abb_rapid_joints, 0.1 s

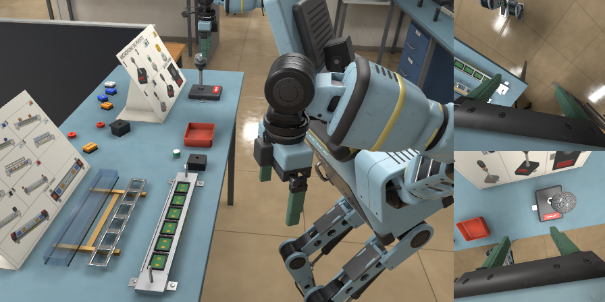R joints 47 134 -26 83 -47 90 -1, 324 -641 1098, 1 0 -100, -37 -93 0, 82. L joints 16 136 41 90 -45 103 -151, 440 345 1174, 0 0 -100, 0 100 0, 110. Torso joints 325. Base. Camera 679 820 1604, -25 -80 -55, -96 28 1
T_ROB_R: MoveAbsJ [47.1,134.2,-25.5,82.5,-47.2,90.2,-1.4], vmax, fine, tool0;
T_ROB_R: g_MoveTo 82.2;
T_ROB_L: MoveAbsJ [15.9,135.9,41.1,90.0,-45.1,102.8,-150.9], vmax, fine, tool0;
T_ROB_L: g_MoveTo 110.0;
Set_torso [324.9];
Set_base [0.0,0.0,0.0];

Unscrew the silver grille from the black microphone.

T_ROB_R: MoveAbsJ [40.4,134.3,-28.6,74.3,-44.0,87.8,18.5], vmax, fine, tool0;
T_ROB_R: g_MoveTo 79.3;
T_ROB_L: MoveAbsJ [15.8,135.8,41.0,90.2,-45.1,102.6,-150.9], vmax, fine, tool0;
Set_torso [326.6];
Set_base [-0.1,0.0,0.0];
